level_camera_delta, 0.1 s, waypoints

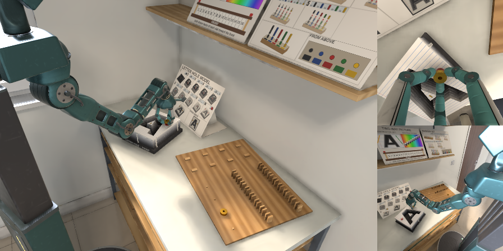R -109 762 1200, 0 100 1, -34 1 -94, 23, tips 0 -19 153, 17 10 153, -18 10 152. Base. Camera 1713, 0 55 83, 100 -1 0

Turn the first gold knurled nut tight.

R499500500500500500509t500494500i506503499m495503500 B500500500
